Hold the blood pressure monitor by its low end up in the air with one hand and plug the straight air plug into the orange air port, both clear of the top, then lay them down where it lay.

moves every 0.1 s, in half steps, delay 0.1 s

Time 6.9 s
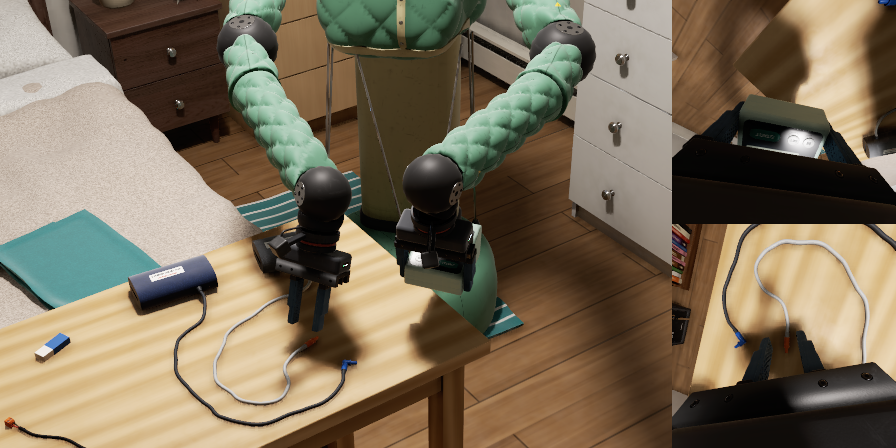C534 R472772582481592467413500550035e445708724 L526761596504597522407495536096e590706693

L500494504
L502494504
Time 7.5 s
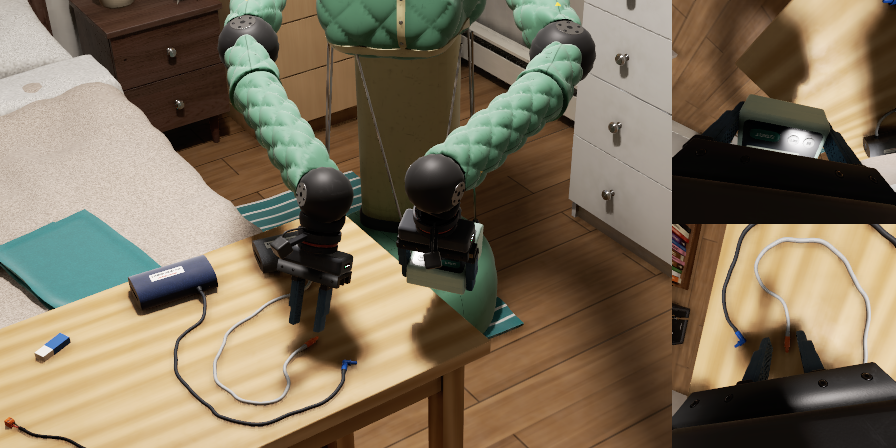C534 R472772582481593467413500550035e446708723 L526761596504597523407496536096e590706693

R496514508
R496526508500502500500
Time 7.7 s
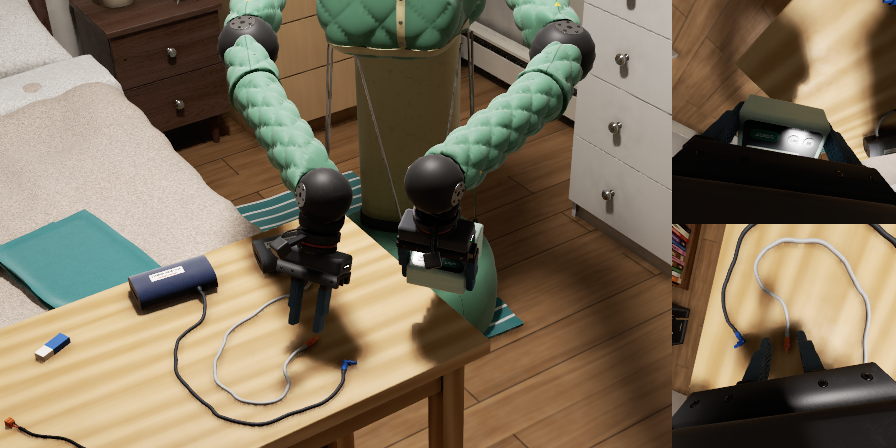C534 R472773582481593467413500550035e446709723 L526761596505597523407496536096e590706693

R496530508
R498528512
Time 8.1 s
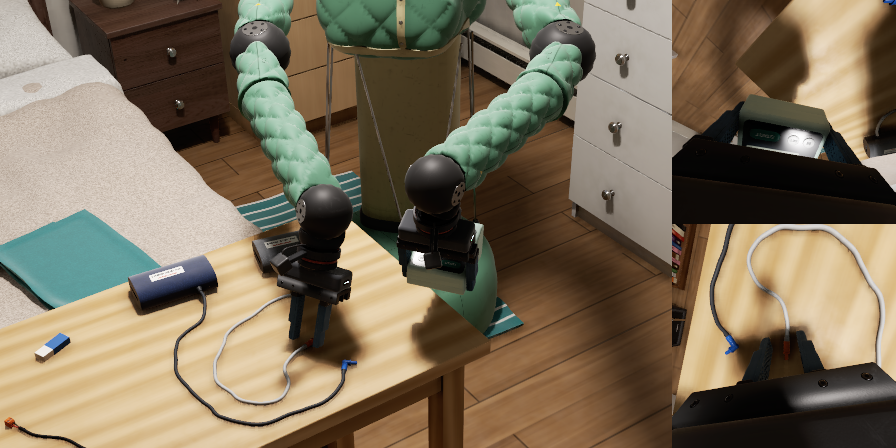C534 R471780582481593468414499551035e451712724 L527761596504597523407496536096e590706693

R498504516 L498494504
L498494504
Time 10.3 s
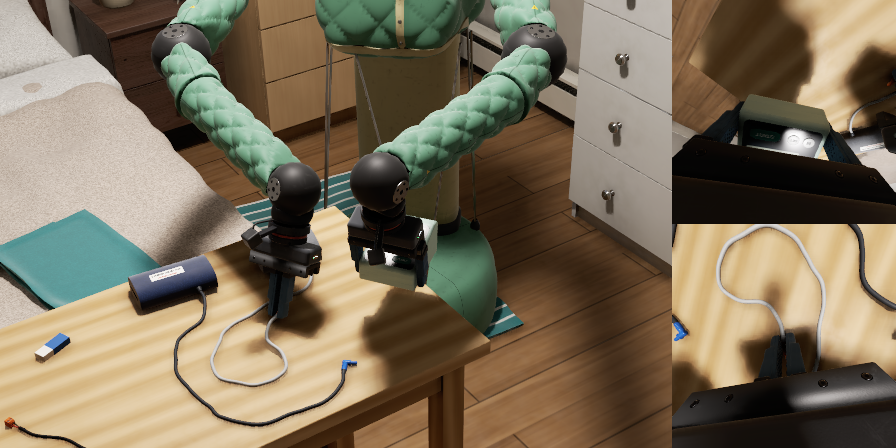C534 R459779600481592466414501550007e413714732 L507762601507597524408497539096e578707693

hold
hold
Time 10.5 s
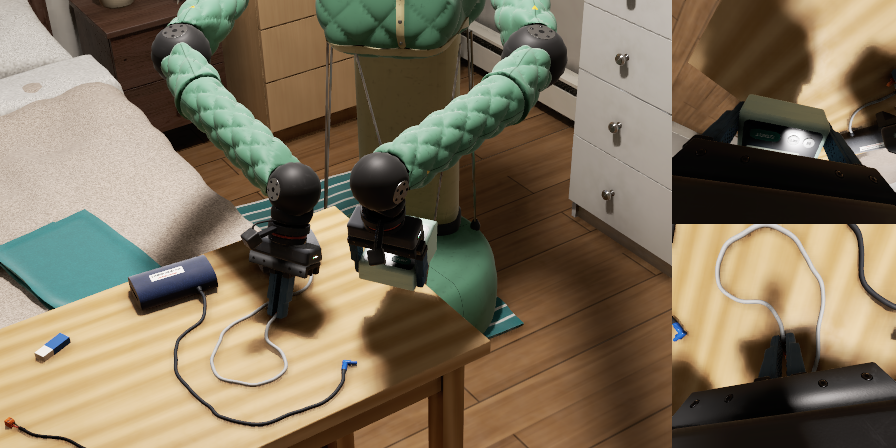C534 R459779600481592467414500551007e412714732 L507762601506597523408496539096e578707693

R498496504500500500500 L498494504
R498494504 L498492506
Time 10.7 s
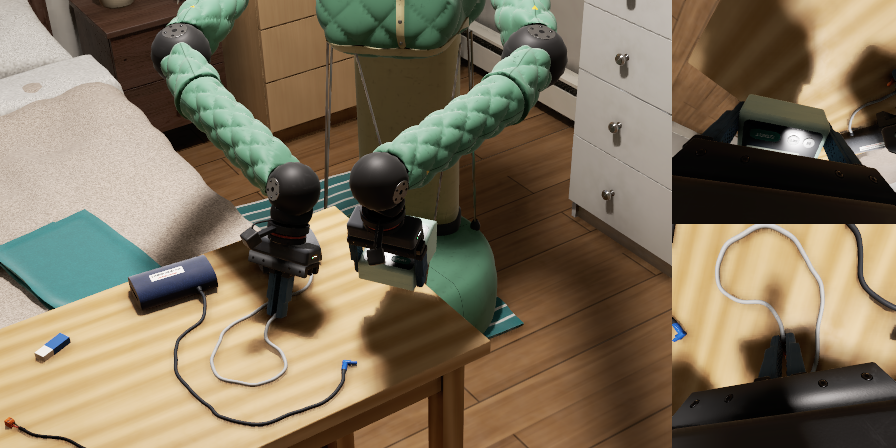C534 R459779600481592467414500551007e412714732 L507762601506597523408496539096e578707693

R498492506 L498490506
hold
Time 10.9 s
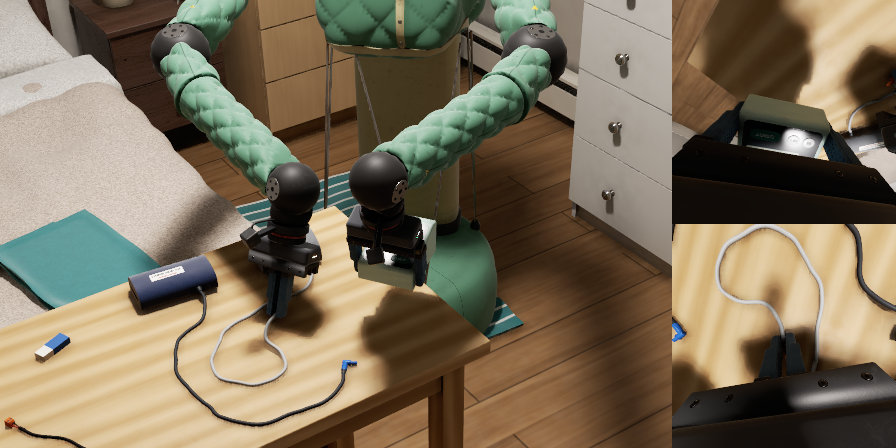C534 R459779600481592467414500551007e412714732 L507762601506597523408497539096e578707693

hold
hold
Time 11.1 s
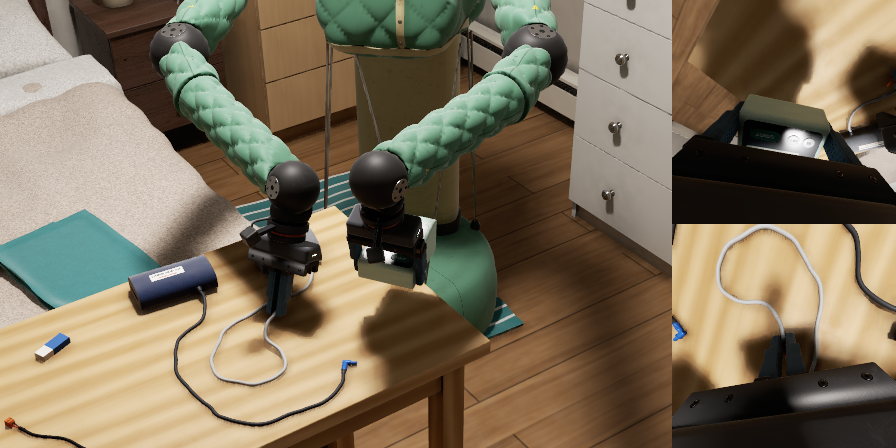C534 R459779600481592467414500551007e412714732 L507761601506597523408496539096e578707693

R500508502
R500516502500500500516 L500494506
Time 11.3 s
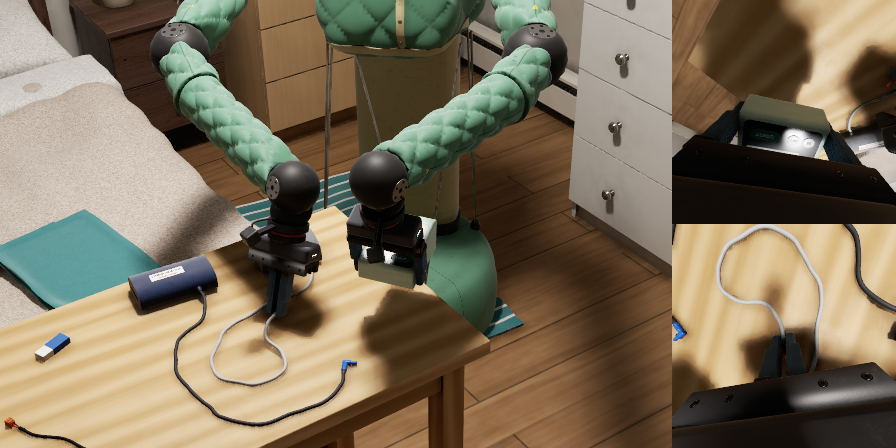C534 R459779600481592467414500551007e412714732 L507761601506597523408496539096e578707693

R498512504
R498500504
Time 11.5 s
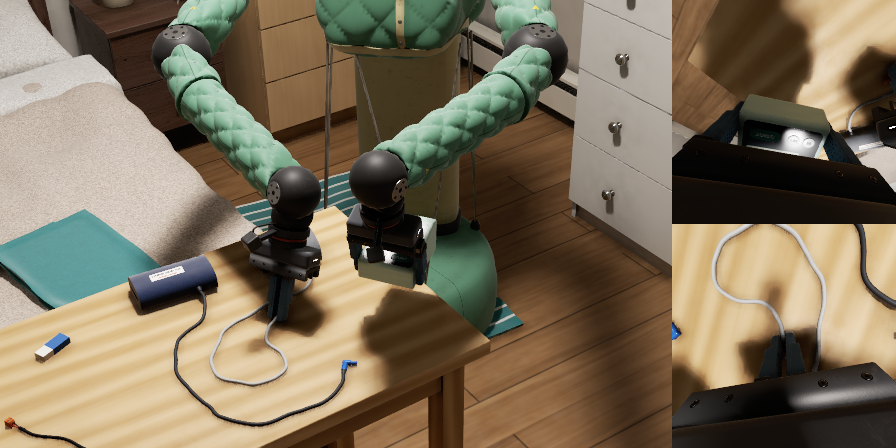C534 R459782600481592467414500551007e412715732 L507761601506597523408497539096e578707693

hold
R500492504
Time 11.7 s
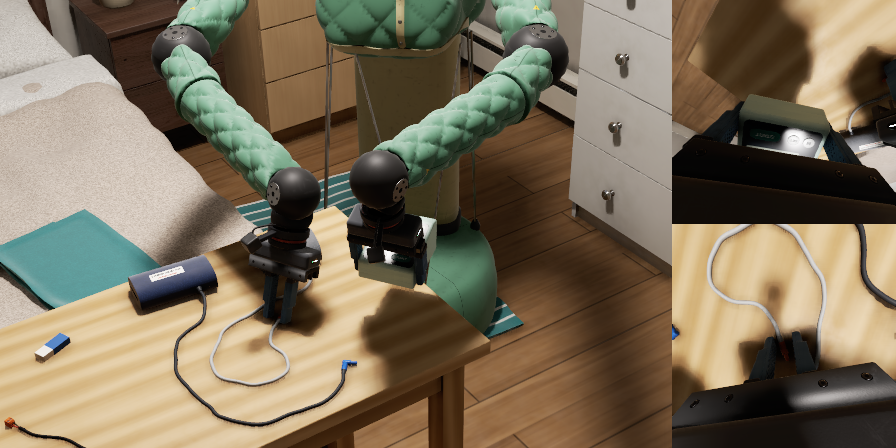C534 R459782600481592467414500551023e412715732 L507761601506597523408496539096e578707693

R500478502502500498500
R498462502506500496500
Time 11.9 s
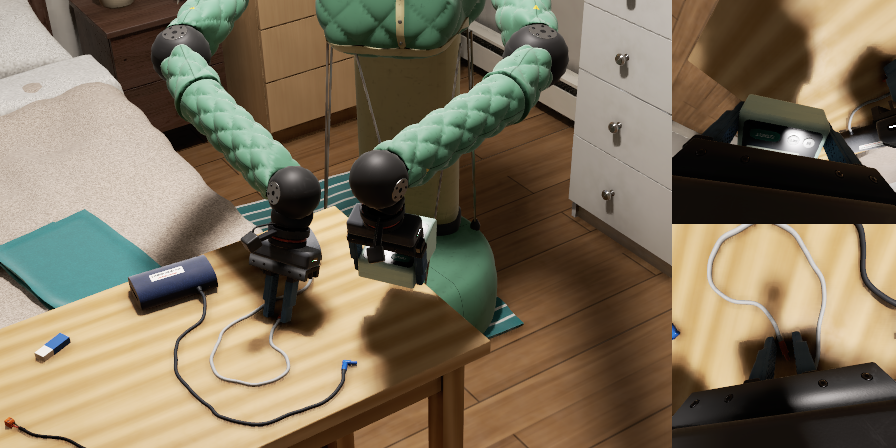C534 R459781600481592467414500551023e412715732 L507761601506597523408496539096e578707693

R500462504516500490500
R500472506526500486503
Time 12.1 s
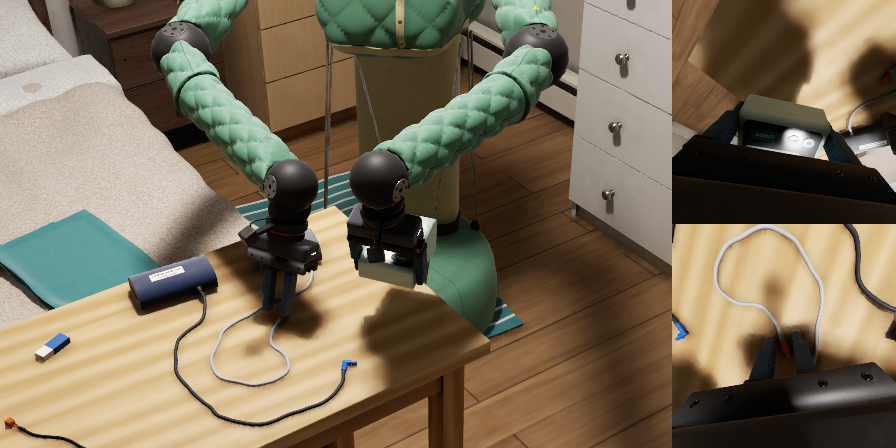C534 R459777600483594470414500551023e412713732 L507761601506597523408496539096e578707693

R502480508534500482500
R502484508536500478504
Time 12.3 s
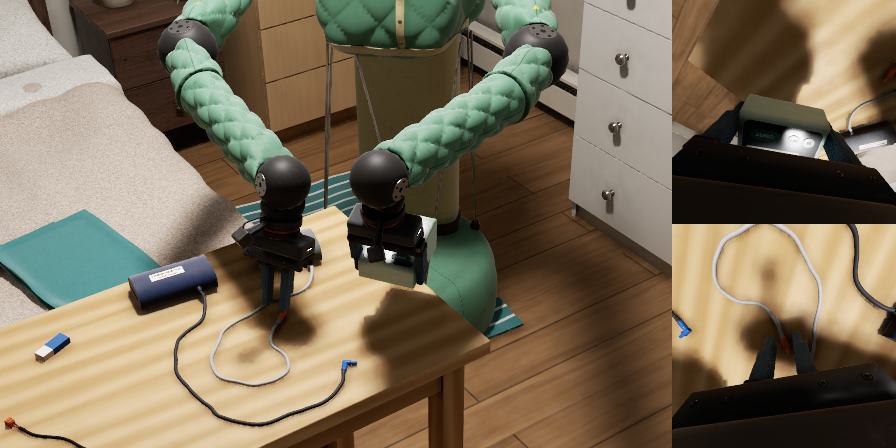C534 R459774600489598481414500551025e416712730 L507761601506597523408496539096e578707693

R502488510532500480500
R502488512524500486500
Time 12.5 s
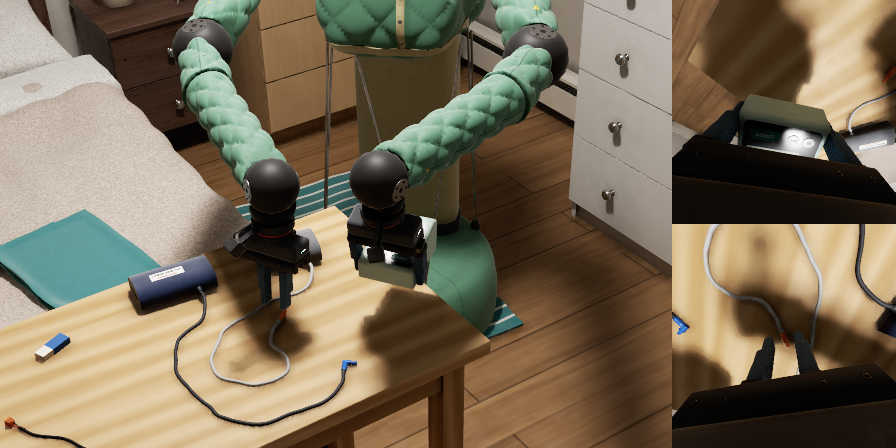C534 R459773601497600494414500551027e424711728 L507761601506597524408496539096e578707693

R500490512514500492500
hold
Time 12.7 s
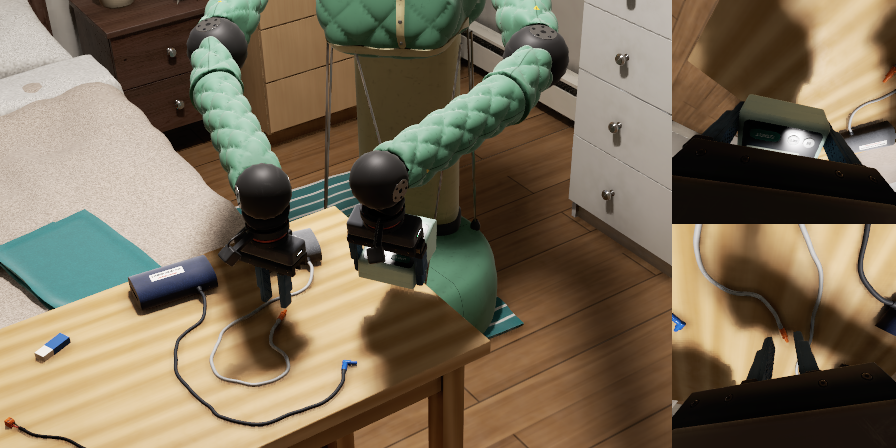C534 R459773601502600502414500551027e431709726 L507761601506597524408496539096e578707693

R498494510 L498494504
R500496510500500500500
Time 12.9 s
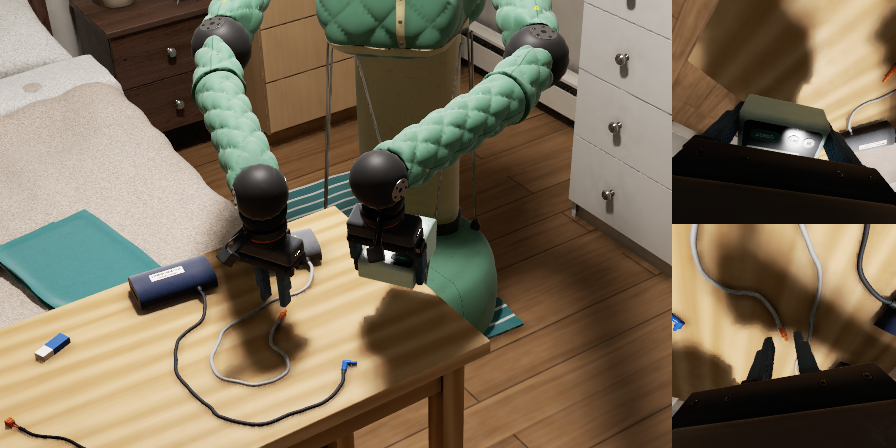C534 R459773601502600504414500551027e433709725 L507761601506597523408496539096e578707693

hold
hold
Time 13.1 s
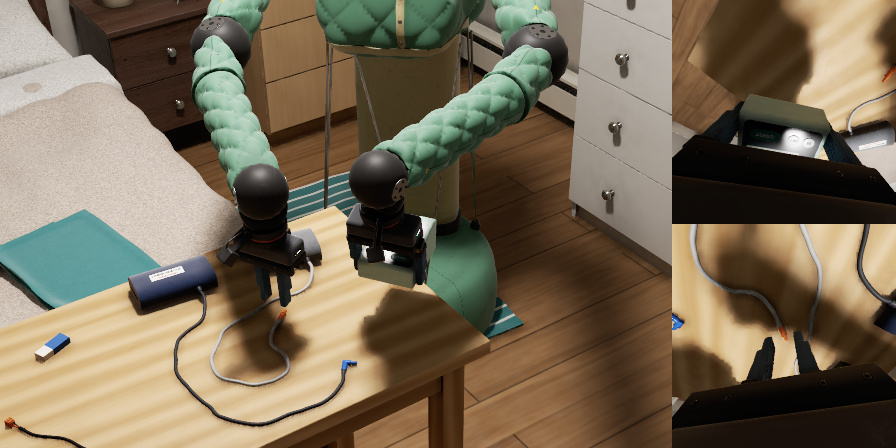C534 R459773601502600504414500551027e433709725 L507761601506597523408497539096e578707693

R500496506498490502500
R502498504494480502500 L498494504
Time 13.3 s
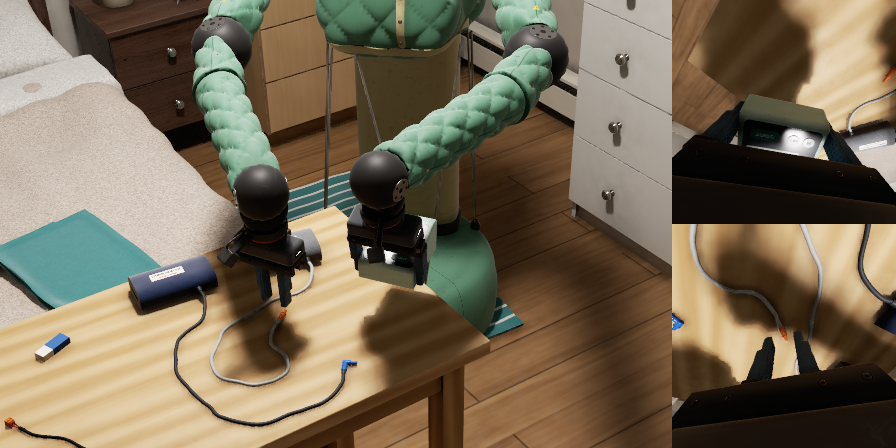C534 R459773601502600504413500550027e433709725 L507761601506597523408496539096e578707693

R504508504494480502500
R500520504494482502500
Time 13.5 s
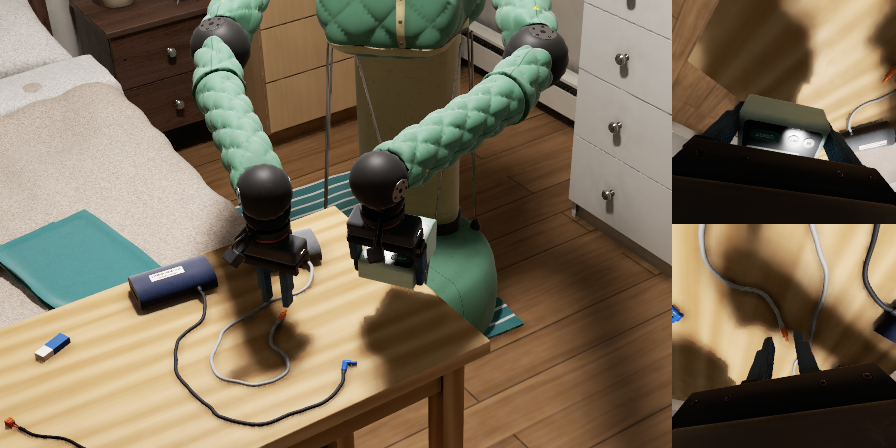C534 R460773601501600502409500542027e432709726 L507761601506597523408496539096e578707693

R502530506
R498534508 L500494504
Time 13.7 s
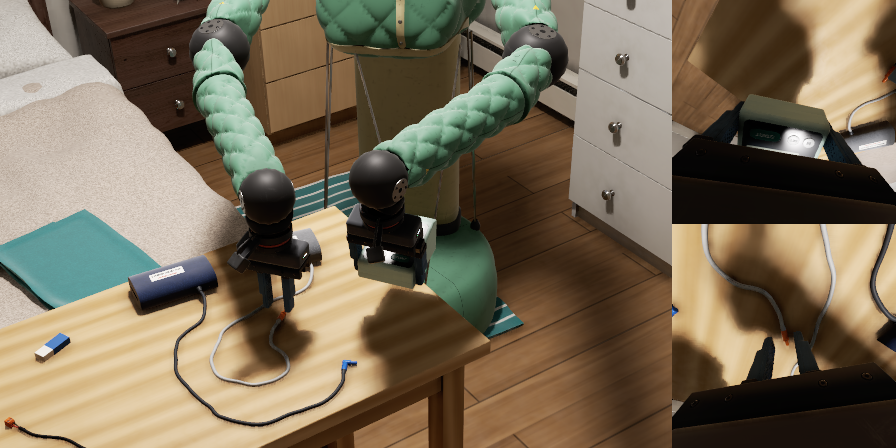C534 R460776601500600500407500537027e432710726 L507761601506597523408496539096e578707693

R500532508500500500500
R500526508
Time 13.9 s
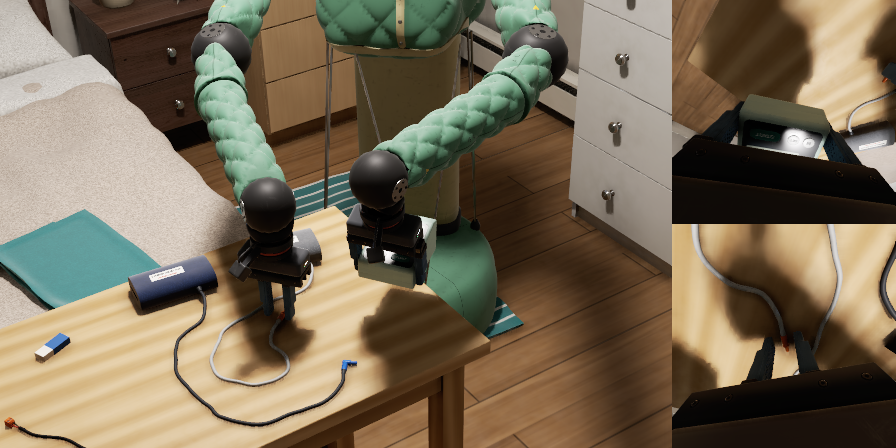C534 R460781601500600500407500537027e433712726 L507761601506597523408497539096e578707693

R500512508
hold
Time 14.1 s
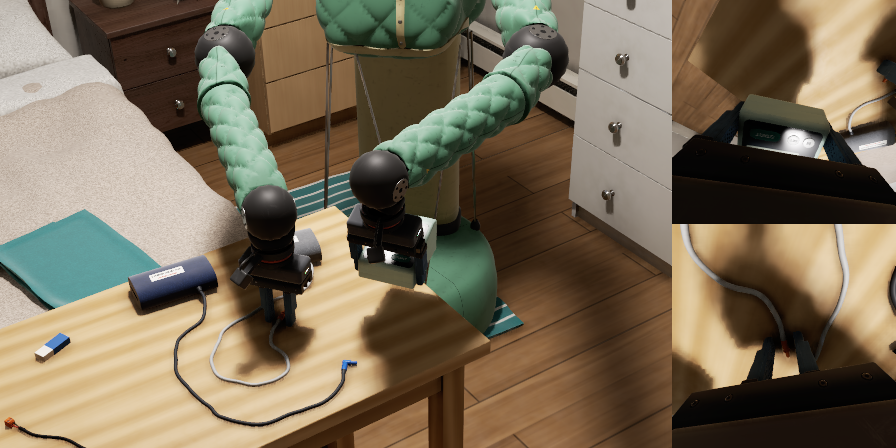C534 R460783601500600500407500537027e434714726 L507761601506597523408496539096e578707693

R498502508500500500472
hold
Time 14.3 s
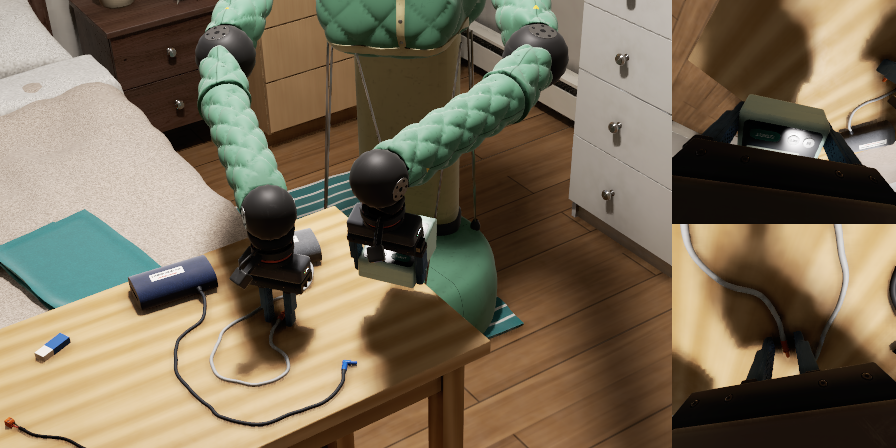C534 R460783601500600500407500537028e434714726 L507761601506597523408496539096e578707693

hold
hold
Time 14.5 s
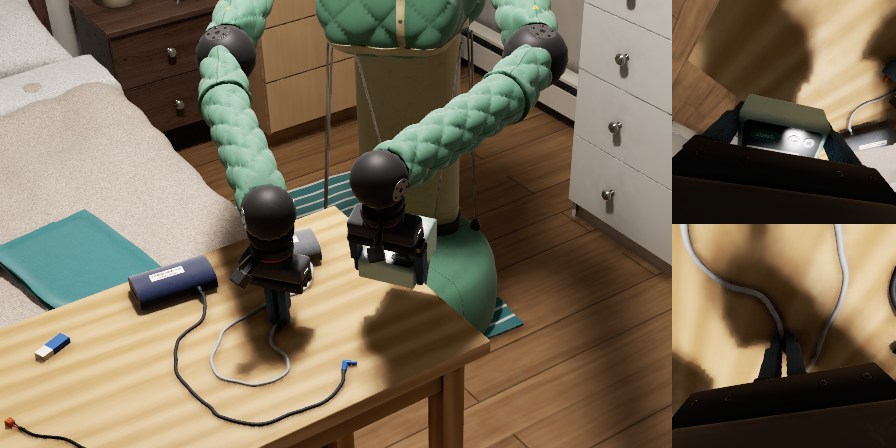C534 R460783601500600500407500536007e435714726 L507761601506597523408496539096e578707693

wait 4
R500482508
R498460508 L496496504
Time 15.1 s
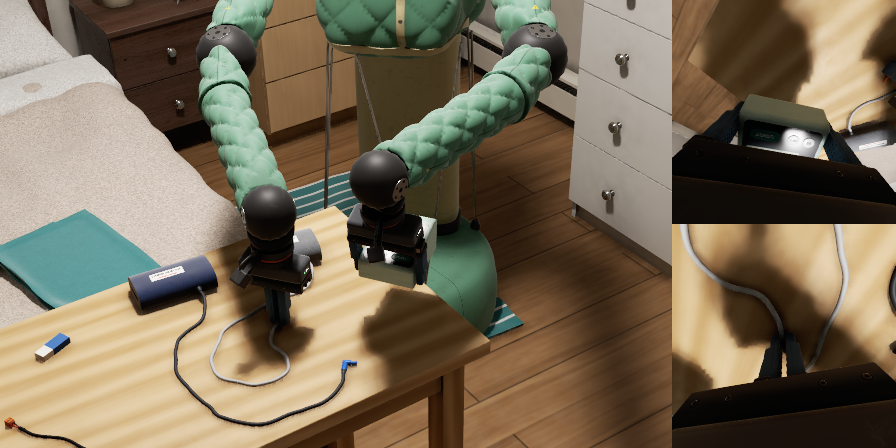C534 R460783601500600500407500536007e435714726 L507761601506597523408496539096e578707693

R496434510496504498500 L486494508500502500500
R490424516490510496500 L472490512
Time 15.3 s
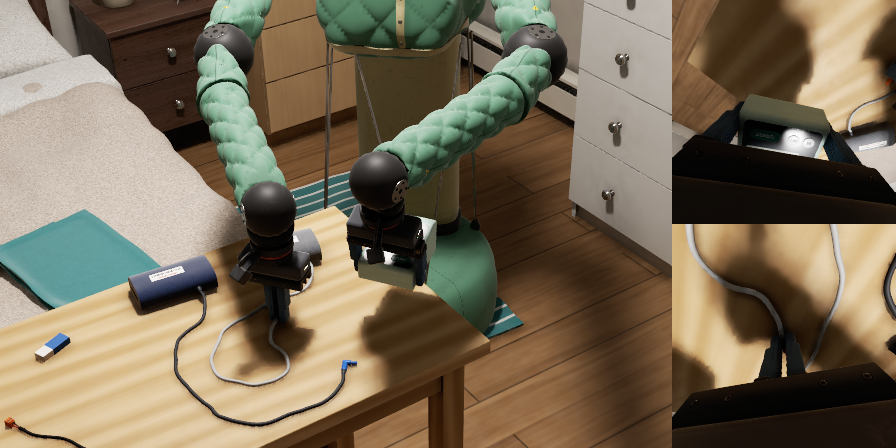C534 R460780600500600500407500537007e433712726 L507762601506597524408496539096e578707693

R480438526484520494500 L460490516498502500500
R472458534478528492500 L452494516498504500500e432498504
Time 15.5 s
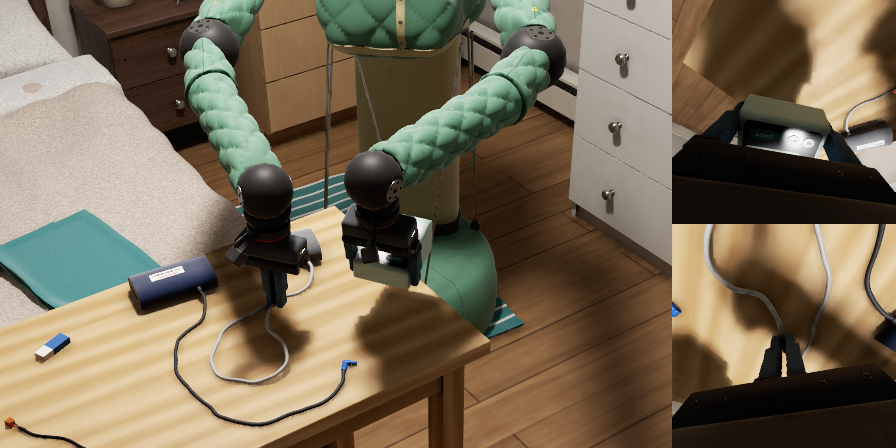C534 R459772602500600496408502540007e424710728 L504761602506597523409496540096e576707693

R466474538474534488500e402534544 L450500514e426498504
R466482540474536488500 L452500514500504500500
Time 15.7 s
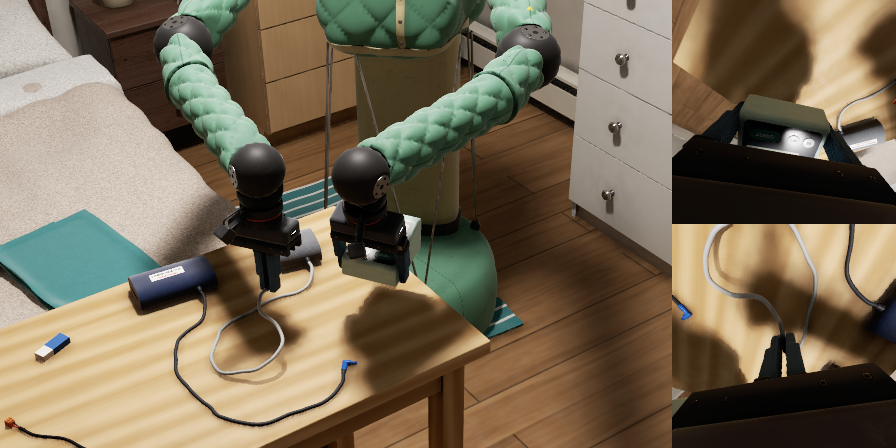C534 R456768605502599488413507549007e410710732 L499761603506597522409497542096e574707693

R468486542474538488500 L458502514500504500500
R472480540472538488500 L466500512498502500500
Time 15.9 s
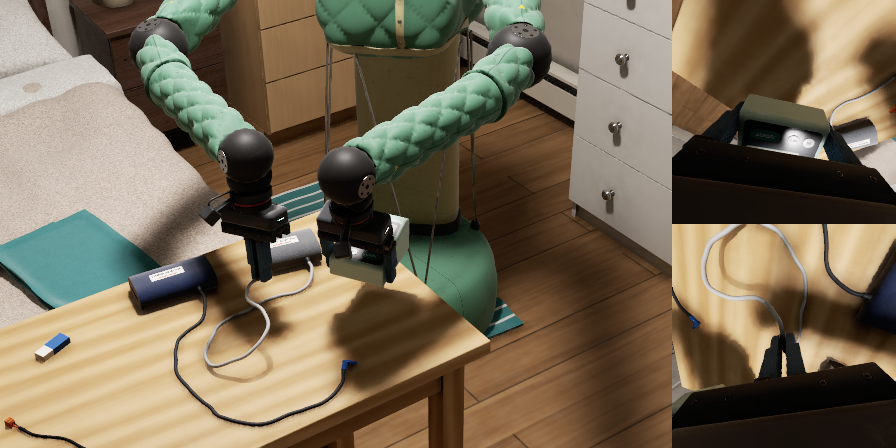C534 R453766609504597478421516559007e398714738 L494762604507597522410497542096e570707693

R478482538472536488500 L482498508
R486484534472536488500 L494496506
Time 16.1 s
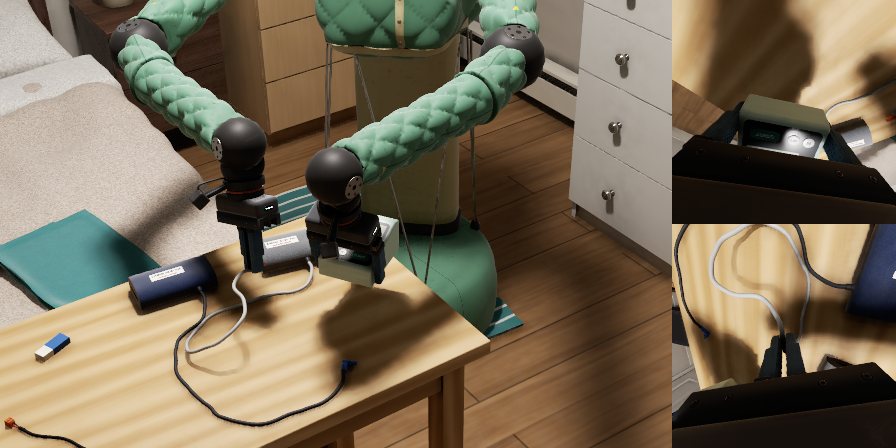C534 R450764613504594467431526567007e388716744 L490762605507598521410497543096e568707693

R496486528472536490500
R504488526472536490500
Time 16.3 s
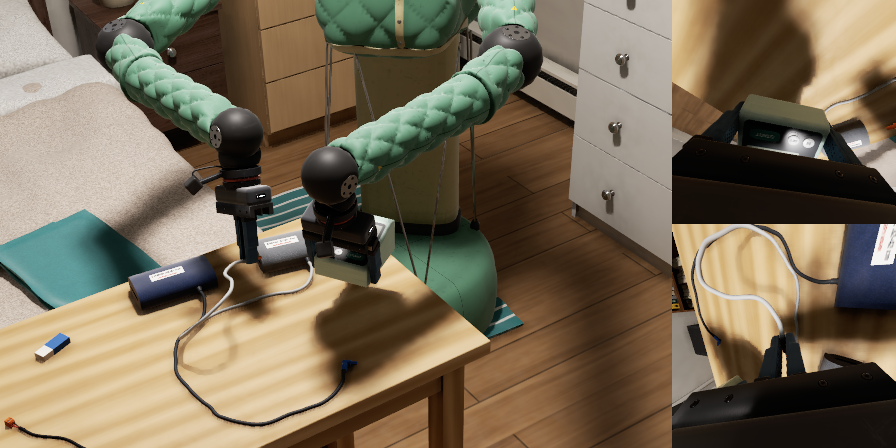C534 R448763617503590457442537573007e380718750 L489762605507598520410497543096e567707693

R510488522474534490500 L502496502
R516488520474536490500
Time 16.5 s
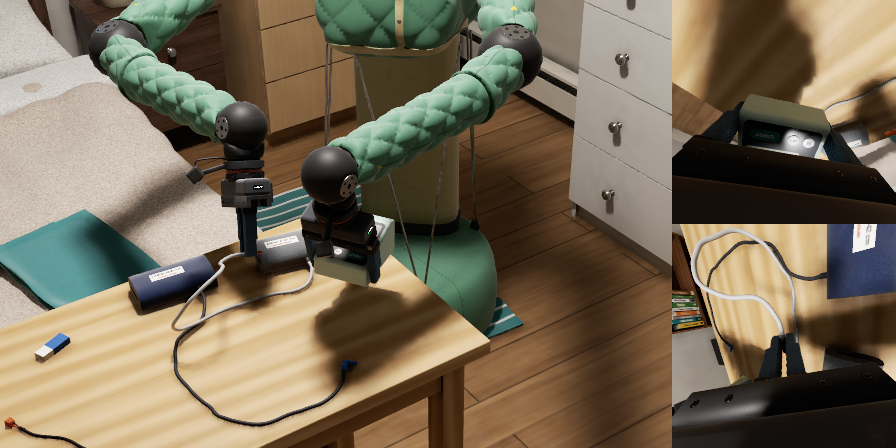C534 R448762620499585447454547576007e376720754 L489762605507598520410497543096e567707693

R524490518472536490500
R530490516472536490500 L502494504
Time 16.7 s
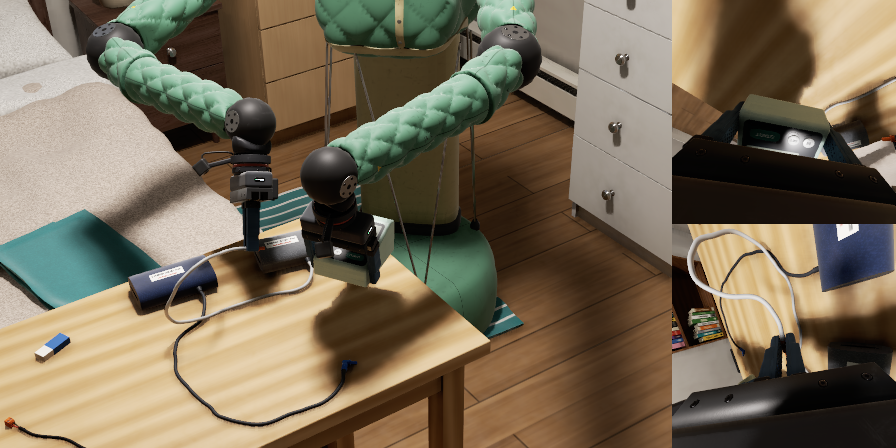C534 R449761622495579439467556576007e375723756 L489763605507598520410497543096e567707693

R534490516472538490500
R538490514472538492500e538550488
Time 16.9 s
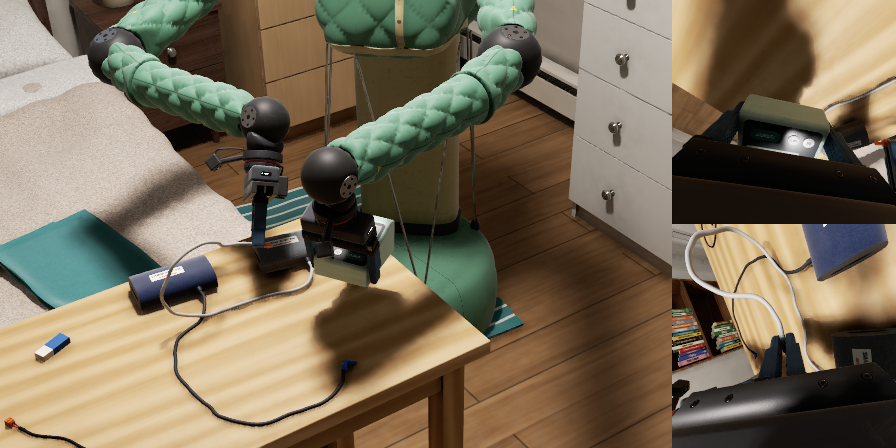C534 R452760623489573432479565573007e375727756 L489762605507598520410497543096e567707693

R542490514472536492500
R542490512472536490500e548530476
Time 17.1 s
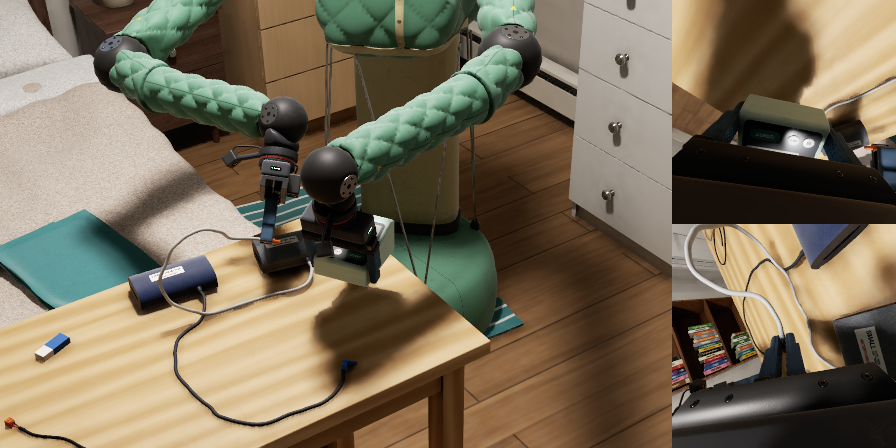C534 R456759625482566427492573568007e378731756 L489762605507598520410497543096e567707693

R544492512472536490500e544494466
R548492508474534492500e544450452
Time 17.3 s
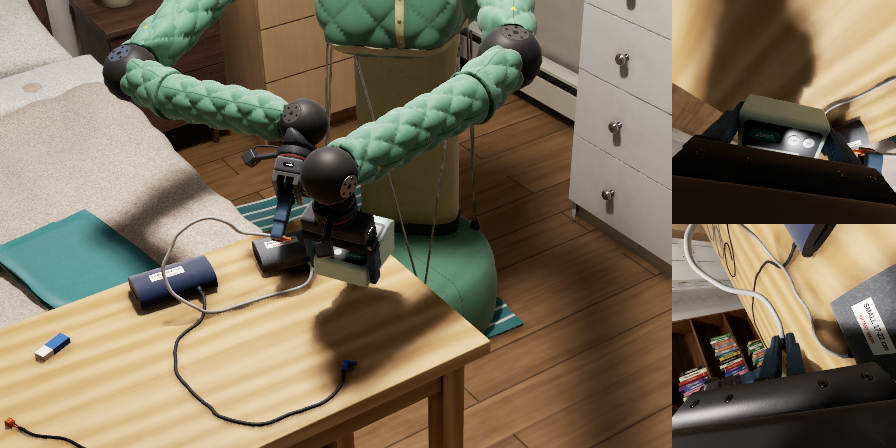C534 R460758626474559424504580560007e382734754 L489762605507598520410497543096e567707693

R548492500482526494500e548438448
R550492492488516496500e554452452
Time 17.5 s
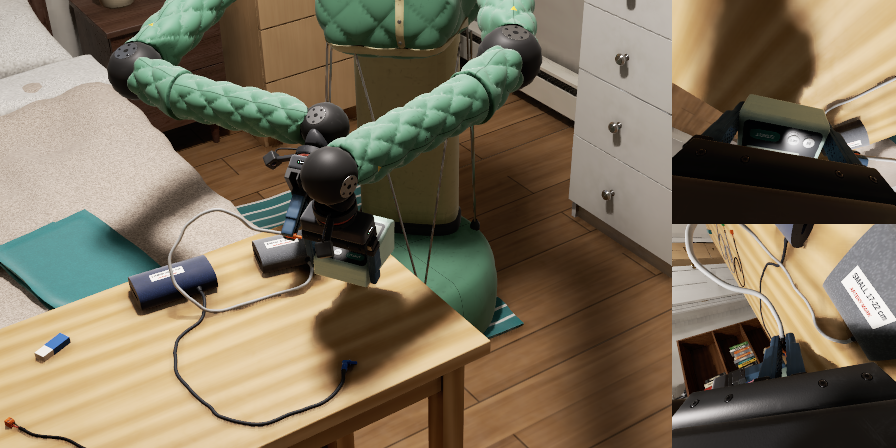C534 R465758627466552422514585551007e386729749 L489762605507598520410497543096e567707693

R534498492e542476468
R518498496e524484482
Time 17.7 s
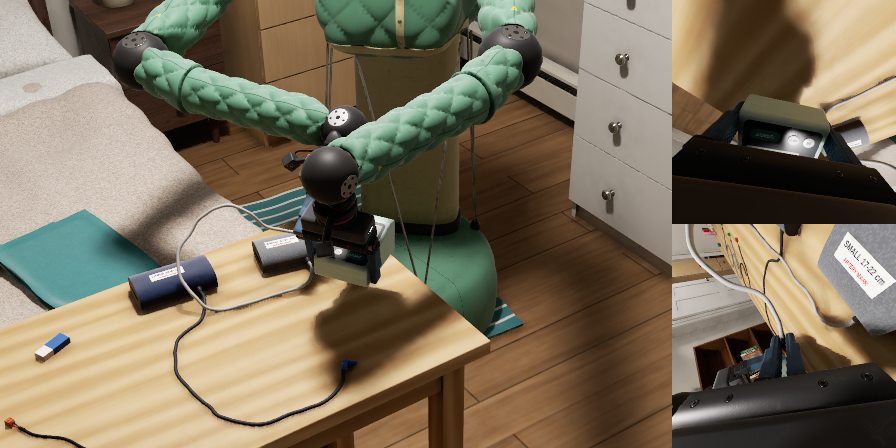C534 R471758626461549422518587545007e391723744 L489762605507598520410497543096e567707693

R506496500500500498500e514484488
Re512486490
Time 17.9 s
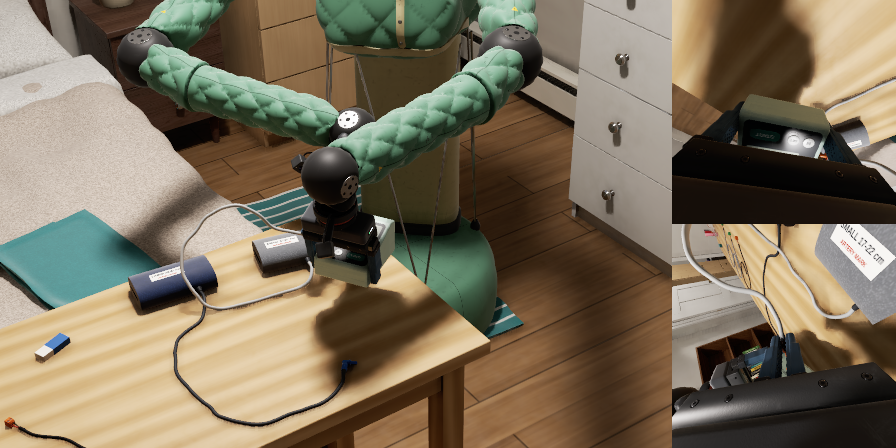C534 R473758625461548422518587545007e393720742 L489763605507598520410497543096e567707693

hold
hold
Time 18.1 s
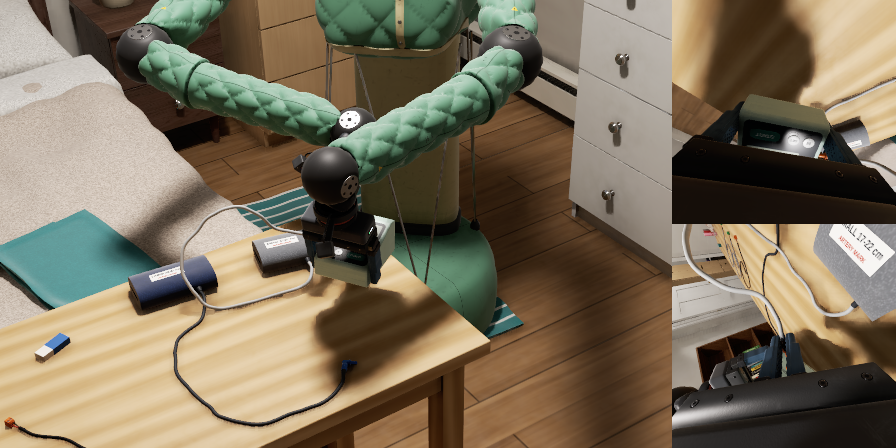C534 R474758625461548422519587545007e393717742 L489762605507598520410497543096e567707693

hold
hold
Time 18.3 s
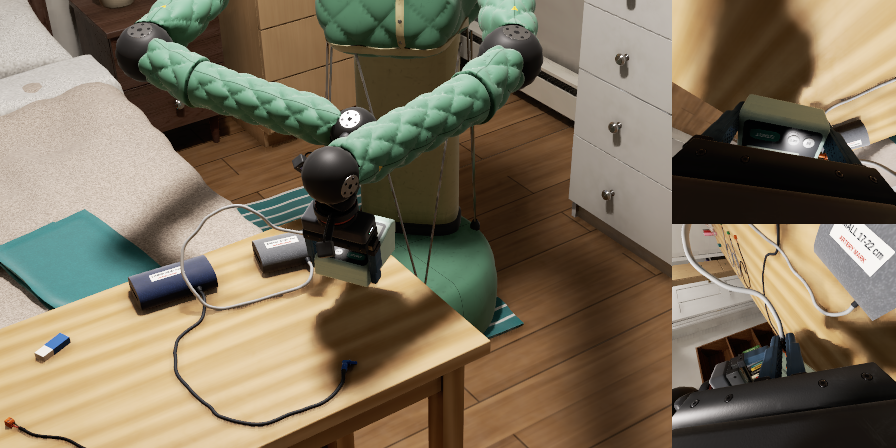C534 R474758625461549422519587545007e393717742 L489762605507598520410497543096e567707693

R506496500502502502500e522492486
R514494496502504504500e530480480
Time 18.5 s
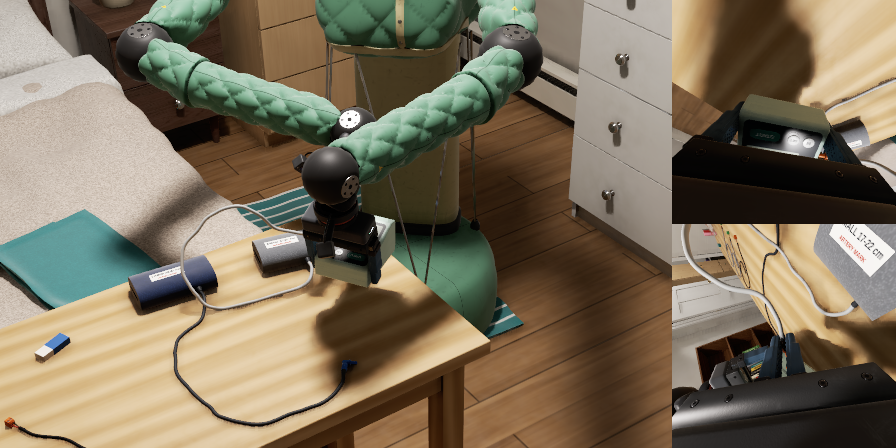C534 R474758625461549422519587545007e393717742 L489763605507598520410497543096e567707693

R518494494e534480478
R516496496e528482482
